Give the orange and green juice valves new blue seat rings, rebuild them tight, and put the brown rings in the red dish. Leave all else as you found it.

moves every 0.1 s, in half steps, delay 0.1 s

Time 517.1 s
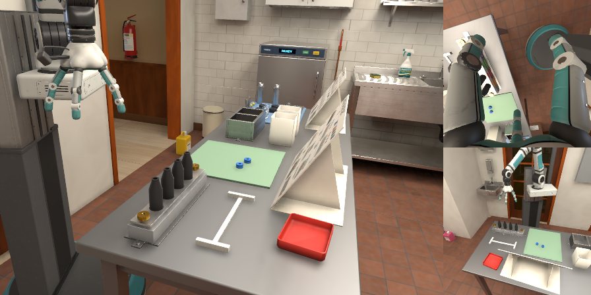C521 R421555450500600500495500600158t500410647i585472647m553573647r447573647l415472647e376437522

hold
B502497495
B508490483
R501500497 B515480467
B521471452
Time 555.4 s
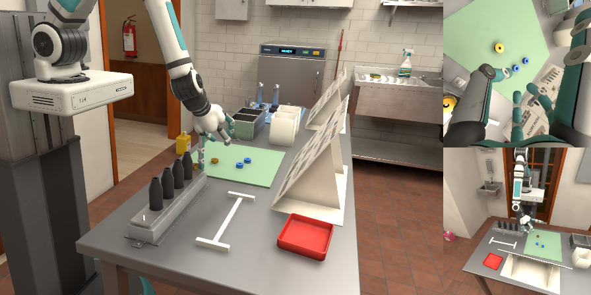C521 R504591499540576552590479461038t500473647i613463629m516522647r484522647l389470632e436453481

R427500510l496492496
R451500492l490490491
R490498478l494495494
R530500473l498497498
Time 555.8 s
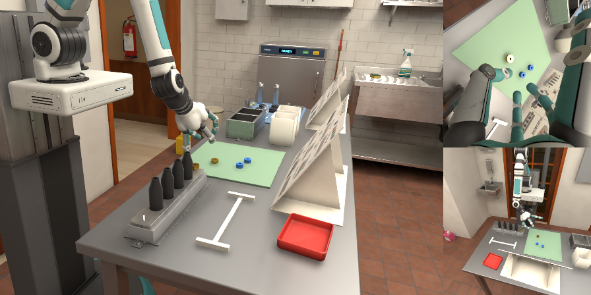C521 R493591500540575552590479461038t500473647i613463629m516522647r484522647l388465631e431450482

R557500471l499499499
R566498470l499500499
R566496470l502504503
R541498483l503504504
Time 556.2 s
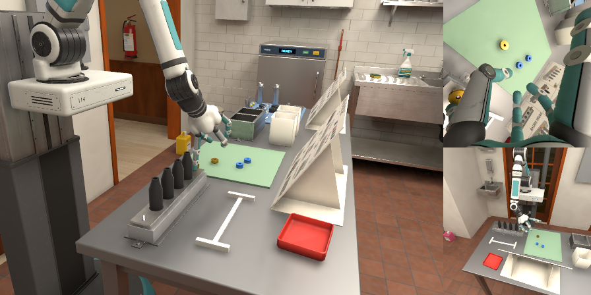C521 R504591494539576552590480461038t500473647i613463629m516522647r484522647l384461626e435453479

Rl501501501
Rl499500499
hold
R498498501
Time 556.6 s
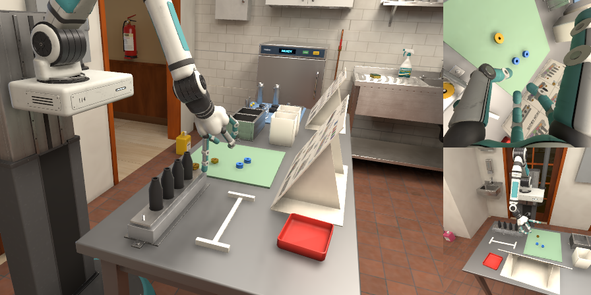C521 R508591493540576552590480461038t500473647i613463629m516522647r484522647l389464631e437455478

R497500518
R489498537
R465498539
R439498531
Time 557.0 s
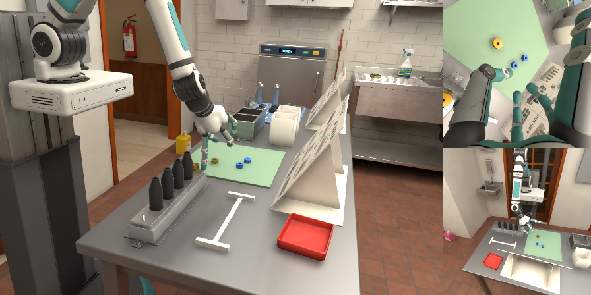C521 R505591499540576552590479461038t500473647i613463629m516522647r484522647l389466631e436453481

R428498519l499498499
R425500511l497493496
R453500491l491492491
R490498478l494496494
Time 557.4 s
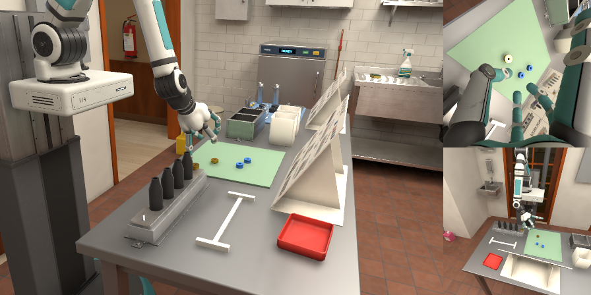C521 R493591501540575552590479461038t500473647i613463629m516522647r484522647l390466632e431450482

R530500473
R558500473l498499498
R567498479
R564496490l503504504
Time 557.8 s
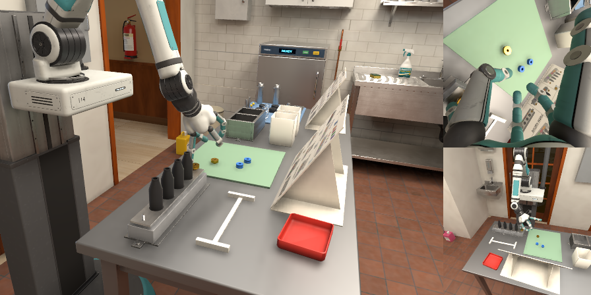C521 R502591495539576552590480460038t500473647i613463629m516522647r484522647l381459622e435453480

R539498507l504504505
R504498519l503502504
R466496525
R436496526l501500501
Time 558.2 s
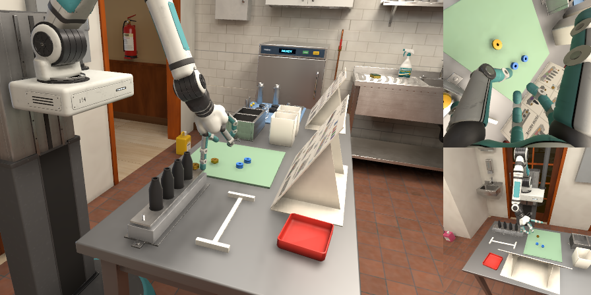C521 R505591499540576552590479461038t500473647i613463629m516522647r484522647l387466629e436453481

R428498519
R425500511l497491496
R451502492l490490491
R490498478l493495493
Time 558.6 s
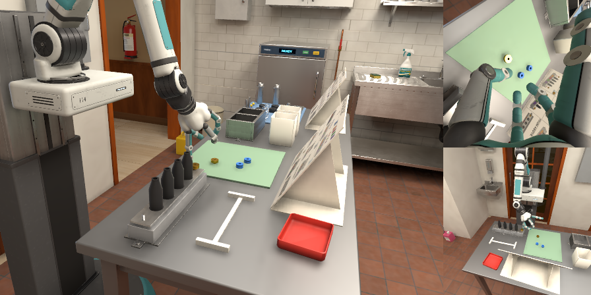C521 R493591502540575552590479462038t500473647i613463629m516522647r484522647l390466632e432450482

R530500473l498498498
R558500473
R567500479l499500499
R564496490l502504503
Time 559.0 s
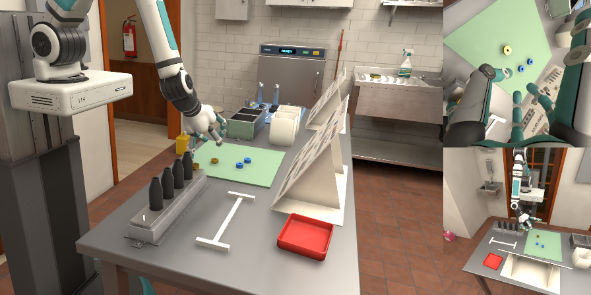C521 R500591496539576552590480460038t500473647i613463629m516522647r484522647l382458622e433452480

R539498507l504504505
R504498519l504502504
R464496526l502501502
R437496528
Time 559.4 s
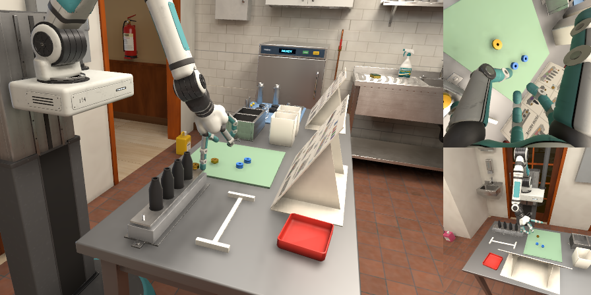C521 R505591499540576552590479461038t500473647i613463629m516522647r484522647l387466629e436453481

R428498519
R427502510l497492496
R451502492l492491492
R490498478l493495493
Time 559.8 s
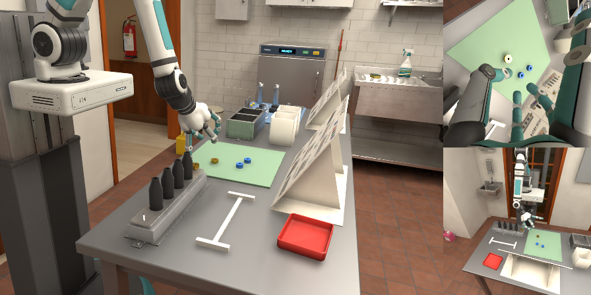C521 R493591502540575552590479462038t500473647i613463629m516522647r484522647l391466633e432450482

R530500473l497497497
R558500473
R565498480l501501501
R563496489l503504504
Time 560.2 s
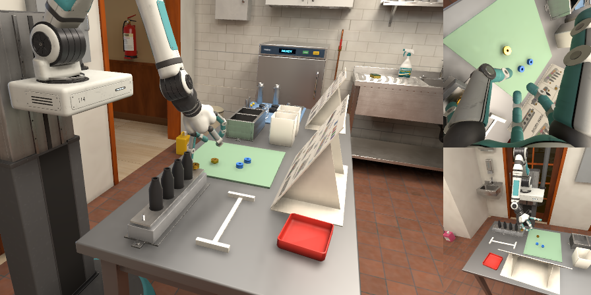C521 R500591496539576552590480460038t500473647i613463629m516522647r484522647l382458622e434452480

R539498507l507506508
R504498519l503502504
R466496525l501501501
R439496527
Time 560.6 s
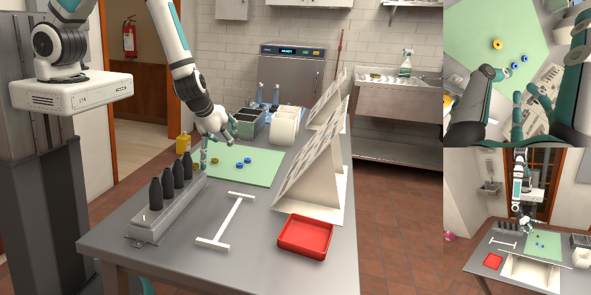C521 R506591498539576552590480461038t500473647i613463629m516522647r484522647l387464629e437454481

R428498519
R427502510l495490494
R451502492l490491492
R490498478l494496494
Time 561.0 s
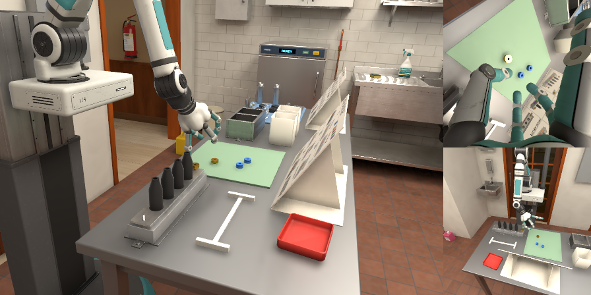C521 R493591501540575552590479461038t500473647i613463629m516522647r484522647l389464630e431450482

R529500474l498499498
R557500471l499500499
R568498469l500501500
R566496470l502504503
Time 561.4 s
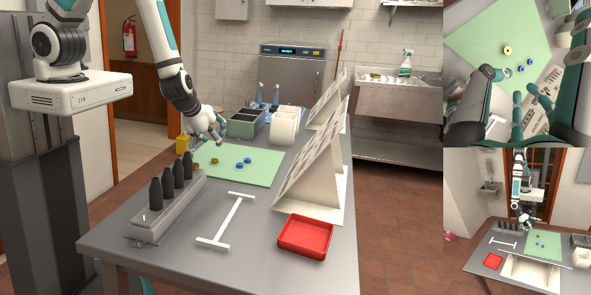C521 R500591496539576552590480460038t500473647i613463629m516522647r484522647l383459623e433452480

R538498482l503503503
R511498491l502501502
hold
Rl501500501
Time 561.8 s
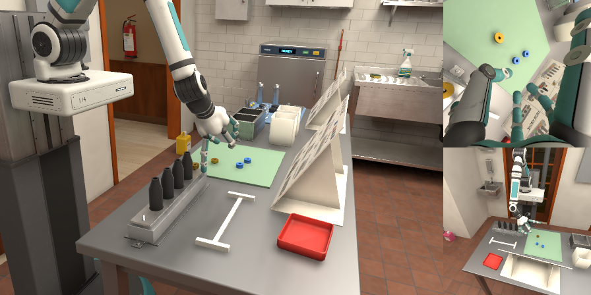C521 R508591493539576552590480461038t500473647i613463629m516522647r484522647l387464628e437455478

R497496499
R497480499
R496460500
R486444504498500501500
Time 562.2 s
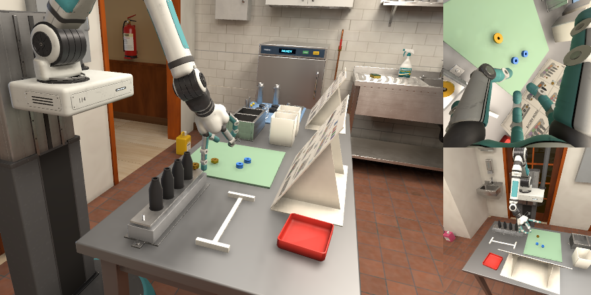C521 R508589493540576552590480461038t500473647i613463629m516522647r484522647l388464629e436454479

R474444506496502505500
R464466510487506513500
R458494511478508522500
R454514509475510524500
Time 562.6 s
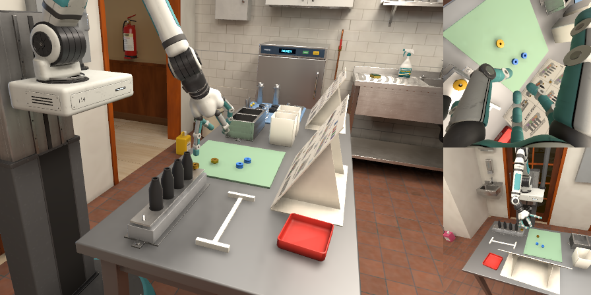C521 R502580494536582545590483460038t500473647i613463629m516522647r484522647l388464629e426446484

R450524502473510525500
R451528492474510527500
R460528479473510525500
R468530465473510525500
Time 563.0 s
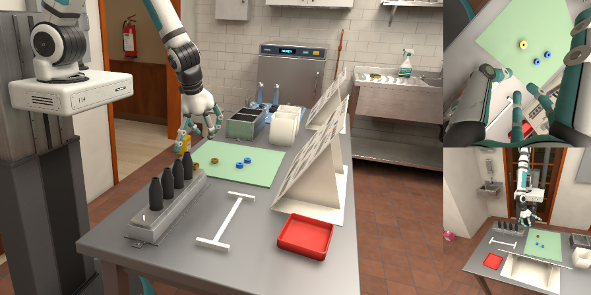C521 R491587492520595523589492455038t500473647i613463629m516522647r484522647l388464629e422443491

R475530457473510525500
R481530456474510527500
R487532461475510524500
R490546467483508515500
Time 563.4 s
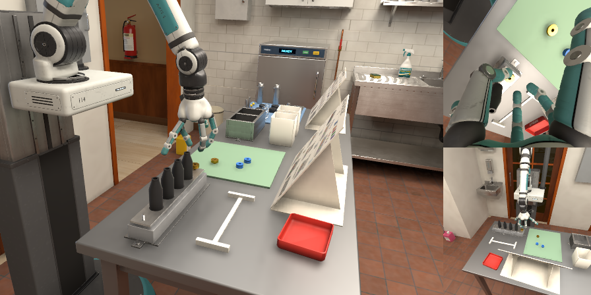C521 R487593484505600506587499450038t500473647i613463629m516522647r484522647l388464629e426445491

R491562473492504507500
R492554482
R494536494t500503500m498498500r501498500
R497518499t500506500m497496500r503496500
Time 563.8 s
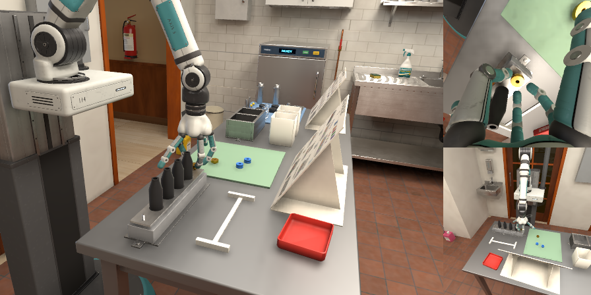C521 R486605479500600500585500448038t500473647i613463629m516521647r484522647l388464629e438453489

R497508499m497496500r503496500
Rt500506500m496495500r503496500
Rt500506500m496495500r503495500
Rt500506500m496495500r503495500
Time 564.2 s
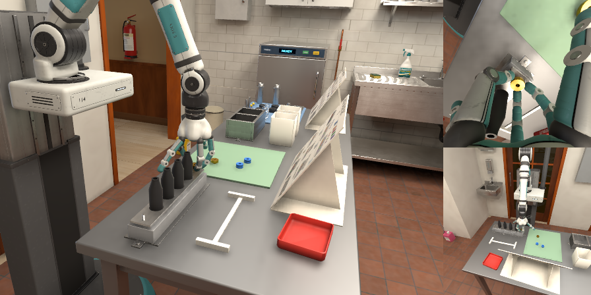C521 R485606479500600500585500448027t500480647i613463629m513517647r487518647l388464629e439454488

Rt500502499m498498499r501499499
R497496499t500505497i498501502m497496497r503497498l501500501
R497486499t500506496i494502505m497495496r503496497l503501503
R498476504l505501504
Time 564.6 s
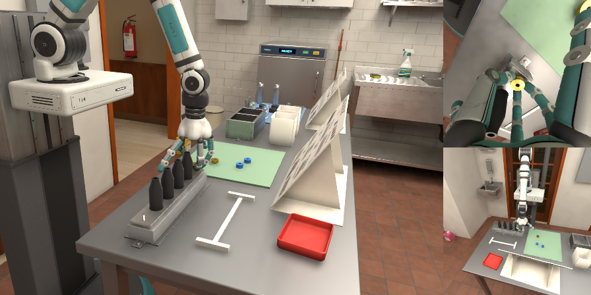C521 R486606479500600500585500448024t500481647i612464630m512516647r488517647l388464629e438454489

R496476521i494502505l506502505
R493484544500498500500i494502505m497496498l506502505
R491498572500490500500i494502505l505502504
R492512593500484500500i494502504l505502504
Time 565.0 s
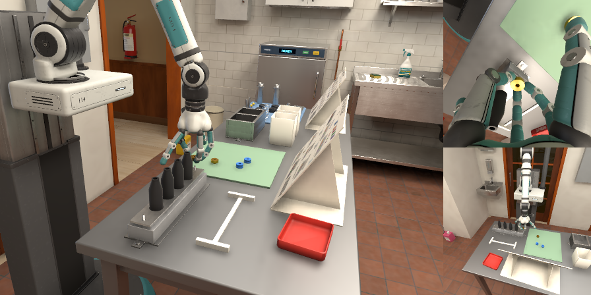C521 R485602489500600500587500451024t500481647i604466637m512516647r488517647l395466635e435451494

R492522600500482500500m496496498l505502504
R489526599502482499500
R490530597502482499500i498501501l505501503
R489532592502484499500
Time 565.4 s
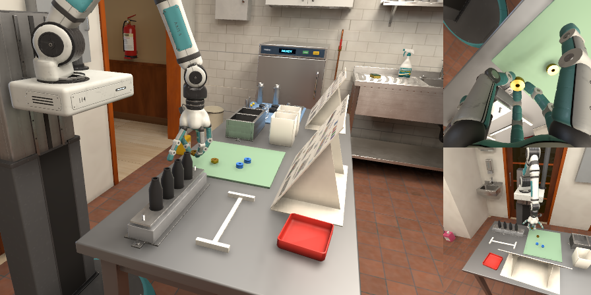C521 R483607508500600499592500461024t500481647i599468639m512516647r488517647l400467639e438453503

R492534577503490501500
R494534557
R497530527
R497524506t500504498m497497498r502497498
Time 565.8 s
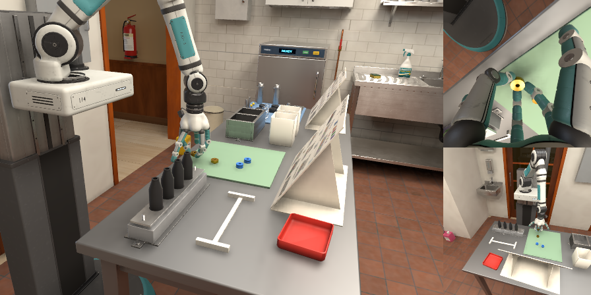C521 R482616523500600500594500467024t500481647i598468640m512516647r488517647l403468641e444459514

R497514499t500501499m499499499r501499499
R497506499t500499500m500501500r500501500
hold
Rt500499500m501501500r499501500
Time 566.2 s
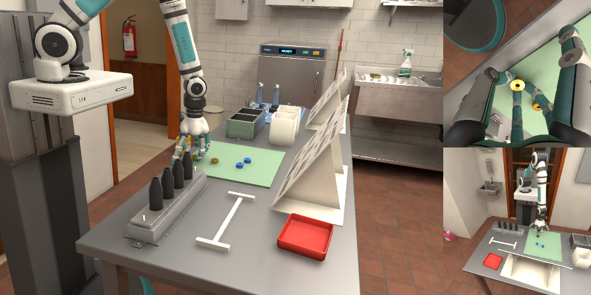C521 R482618523500600500594500467026t500480647i598468640m512517647r487518647l403468641e446461514

R499498498m501501500r499501500
Rt500497500m502502500r498503500
Rt500494500i505498497m504505500r496505500l495498497
Ri509497494r497503500l490497493
Ri511496492m502503500l489497492
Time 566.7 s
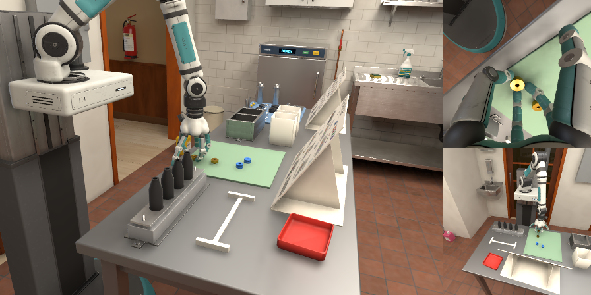C521 R482618523500600500594500467035t500475647i601468639m515520647r485521647l400467639e446461514

Ri509497493l490497492
Ri506498495m500500499
Ri504499497l496499496
hold
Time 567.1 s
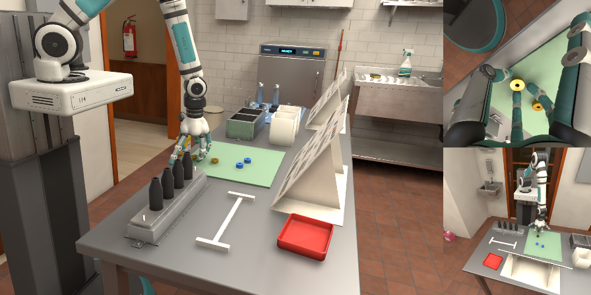C521 R482618523500600500594500467038t500473647i611464631m516522647r484522647l390464631e446461514

R497490499l498500499
R497472499i501500499l499500500
R500454484t500497499m501502500r499502499l499500500
R506442459t500494499i502499498m503505500r497505499
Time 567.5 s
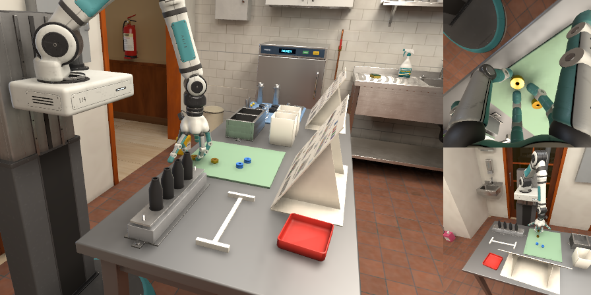C521 R482616523500600500594500467038t500473647i611464631m516522646r484522647l387463629e444459514

R508438435t500491500m505508500r495508500
R510442415t500489500m507509500r493510500
R511446405t500489500i500500499m507510500r493510500
R508448403t500489500m507510500r493510500
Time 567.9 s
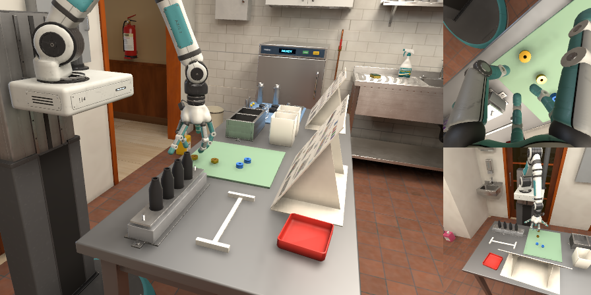C521 R484603511500600501594500467055t500464647i613463629m521529646r479529646l388464630e436451505

R502446404t500489500i500500499m507510500r493510500
R496446403497500499500i502499498
R492446403i502499498
R485446404
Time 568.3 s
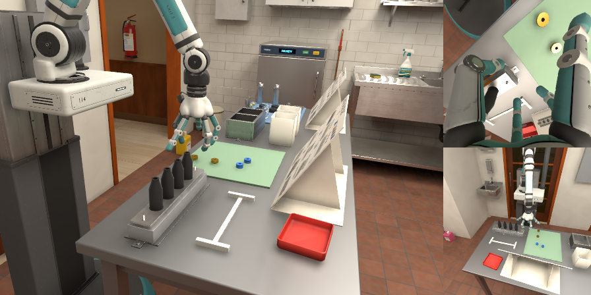C521 R486592490500600501594500467082t500451647i609465632m529540646r471540646l388464630e427446495

R481446404i504499496
R476448405i504499496
R470448406
R465448409
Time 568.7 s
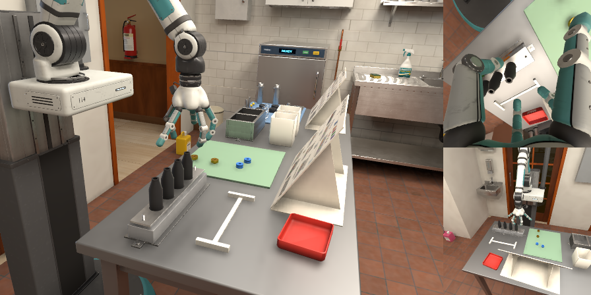C521 R481579466500600500594500467086t500449647i610464632m530541646r470541646l388464630e415441488

R466462418
R470488429
R475530445
R481572460
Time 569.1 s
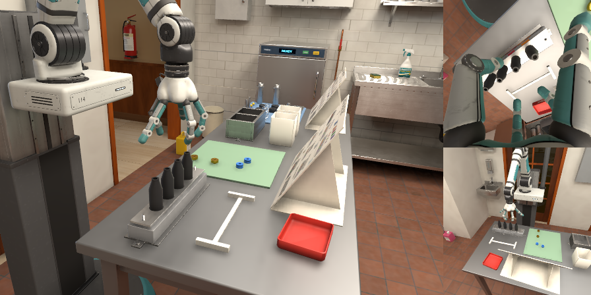C521 R475573451501600500594500467086t500449647i610464632m530541646r470541646l388464630e411440485

R488598475
R492608486
R494604494
R496594498
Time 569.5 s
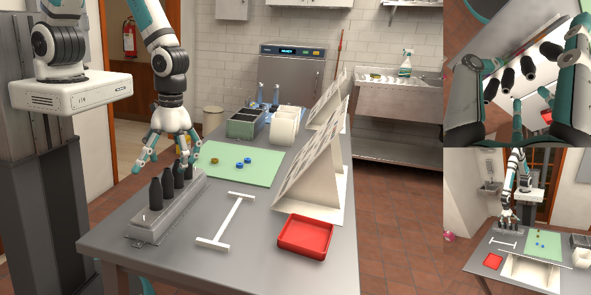C521 R473596445500600500594500467086t500449647i610464632m530541646r470541646l388464630e426449473

R497574499
R497550499
R498526501
hold
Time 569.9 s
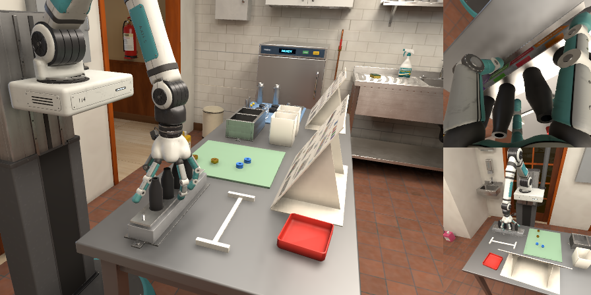C521 R473609444500600500594500467086t500449647i610464632m530541646r470541646l388464630e433456469

R498500501
hold
Rt500503500i503499497m498497500r502497500
Rt500505500m497496500r503496500
Rt500505500
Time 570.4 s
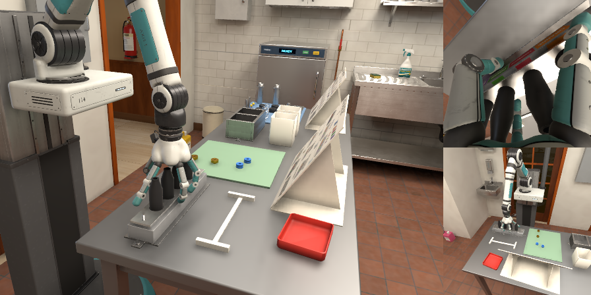C521 R473611445500600500594500467085t500450647i610464632m529541646r470541646l388464630e434456468

Rt500505500m501500500r503496500
Rt500505500r503496500
Rt500505500m502502500r499500500
Rt500505500r499501500
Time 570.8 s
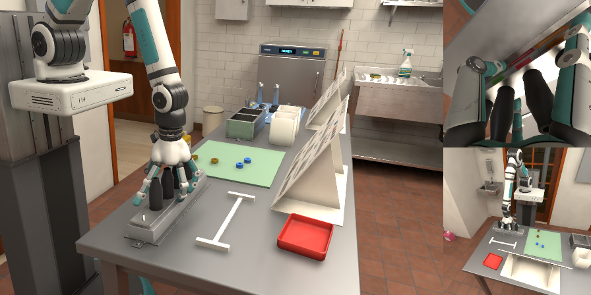C521 R473611445500600500594500467076t500457647i610464632m529540646r474537647l388464630e434456468

Rt500505500
Rt500505500
Rt500505500
Rt500505500
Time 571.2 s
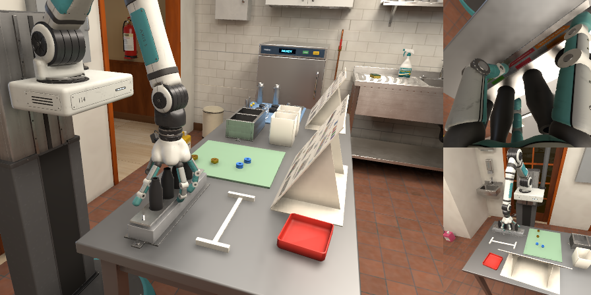C521 R473611445500600500594500467073t500464647i610464632m529540646r473538646l388464630e434456468

Rt500505500
Rt500505500
Rt500505500
Rt500501500r500499500
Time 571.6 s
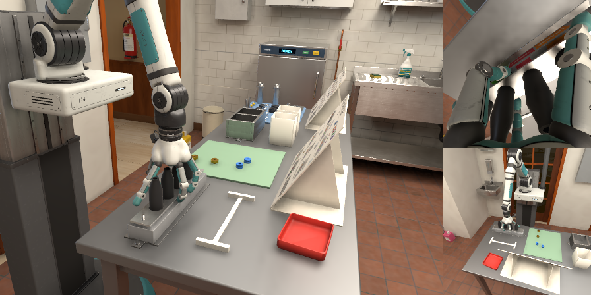C521 R473611445500600500594500467069t500469647i610464632m529540646r473538646l388464630e434456468

Ri502499498m499499500l501500500
hold
Rt500501499i501500499r501498500
Rm499499500l498499498
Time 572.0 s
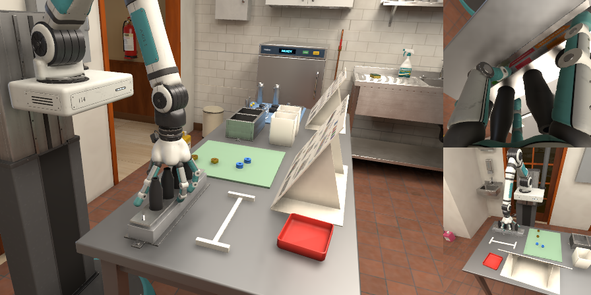C521 R473611445500600500594500467069t500469647i610464632m529540646r473538647l391465633e434456468

hold
Rl497499497
hold
hold
Rt500501500
R498500501
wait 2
Rt500503499m499498500r502497500
Rt500511495i501499499m494492498r507491497l498499498
Rt500520490i499500501m489485495r512484494l500500499
R497500499t500525486i496501503m487481493r515479491l502501502
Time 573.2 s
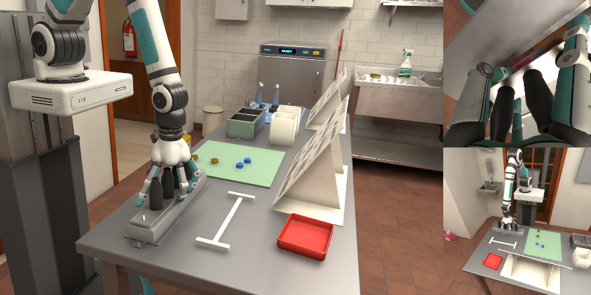C521 R473611445500600500594500467063t500471646i608465633m526537646r474537646l393465635e434456468

Ri494502505r512479492l503501503
R497496499t500525487i494502505m491481494r509479493l503501502
R497482499i494502504m493481494r507478493l503501502
R498466501i497501502r506478493l504501502
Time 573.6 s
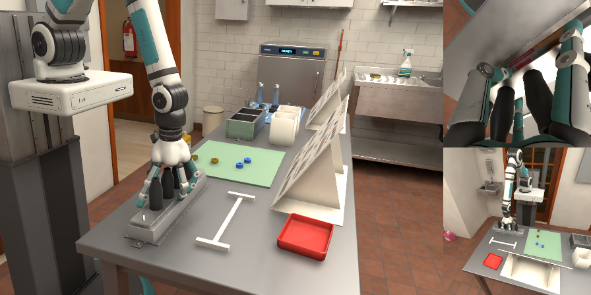C521 R473610445500600500594500467059t500472645i602467639m523536645r479536645l399467639e433456469

R498452501i498501501m494481494l505501503
R497444499t500525486i496501502m495481494r505478493l505502503
R497442499i495502503m495480494r505477493l506502503
R498440501i495502503
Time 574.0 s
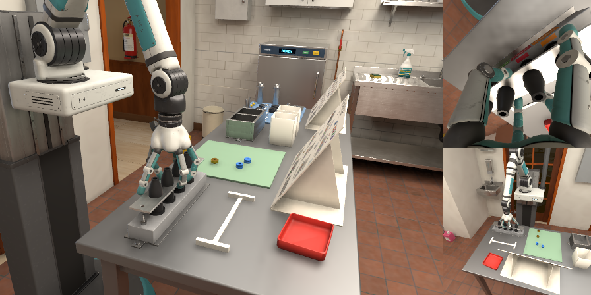C521 R472600445500600500594500467059t500472646i598468641m523536645r478535645l404469642e428451472

R500432500i495502503m496480494r504476493l504501502
R507426496l505502502
R534446487
R563478477i498501501m497479494r503476492
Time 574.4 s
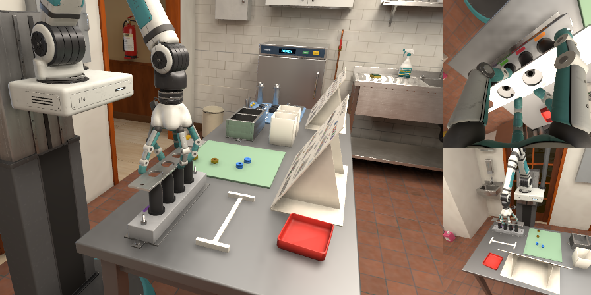C521 R474586444500600499594499467059t500472646i593470644m523536645r478535646l408469644e419445478

R584514469
R594536466
R592550467i498501501m498479494r502476492
R584558469
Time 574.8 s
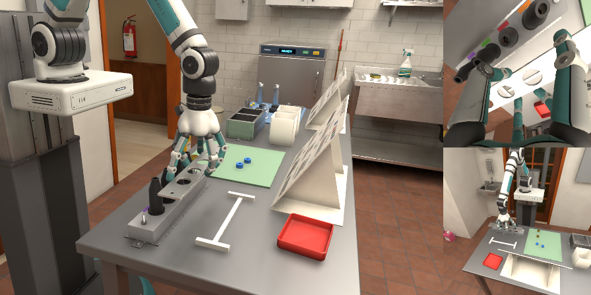C521 R495592437499600500594501467059t500472646i592470644m523535645r478535646l410469644e434455471

R573570474
R561580478m499479495r501475493
R542584485
R522578490
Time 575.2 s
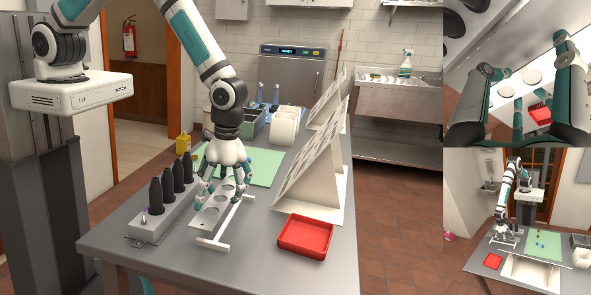C521 R508607432499600500594501467059t500472646i592469644m524535645r477535646l410469644e445468466

R507556496i498501501m500479494r500475492
R499534498t500519490i499501501m496486496r504482494l501501501
R497516499t500507497i500501500m500495499r501494499
R497508499t500499500i501500500m501500500r500501500l500501500
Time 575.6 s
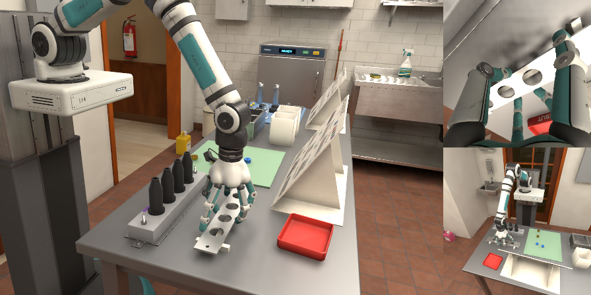C521 R510618431500600500594500467060t500471646i591469644m523536646r477535646l409469644e451477463

Rm501500500l500501500
Rm501500500r499500500
Rt500500499m501500500r498500500
Rt500498500i499501500m502502500r497502500
Rt500491500i506499496m506505500r494505500l495499497
Rt500483500i509498494m509509500r491508500l488498494
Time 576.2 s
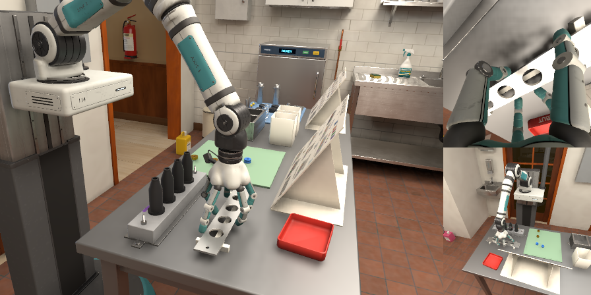C521 R510619431500600500594500467065t500468646i592469644m525538646r476538646l409469644e452478463

Rt500483500i517495488l484497490
Rr496504500l485496489
Ri510497492m501501500r499500500l489497492
Ri506498495m499499501
